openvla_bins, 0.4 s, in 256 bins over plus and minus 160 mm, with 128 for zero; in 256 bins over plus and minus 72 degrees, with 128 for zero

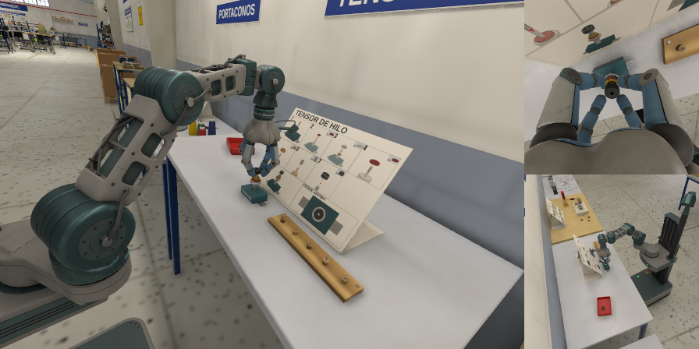R -15 -18 743, -12 89 44, -58 30 -76, 36, tips 0 -28 157, 25 0 156, 0 26 157, -27 0 157. Base. Camera 415, 12 -89 -44

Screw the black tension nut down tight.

128 128 128 136 67 98 62 128 127 129 130 128 129 128 130 129 126 128 129 128 128 128
